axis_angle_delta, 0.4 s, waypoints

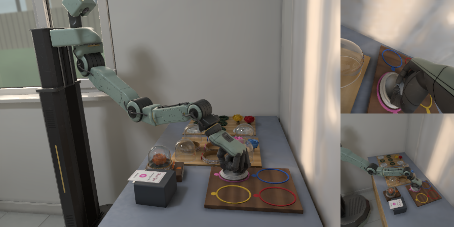R 797 -399 28, 0 0 -100, 90 -43 0, 2, tips 22 39 129, 25 68 131, 8 54 78, -14 51 69. Base. Camera 821 -1419 550, -23 94 -27, 97 21 -8

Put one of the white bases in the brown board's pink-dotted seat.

position: 0.0 0.0 -0.6; rotation: -0.47 -0.70 0.54 0.1; gripper: 0.0; thumb: 0.1 0.3 -0.1; index: 0.0 -0.3 -0.2; middle: 0.0 0.0 0.0; ring: 0.0 0.0 0.0
base: 0.0 0.0 0.0
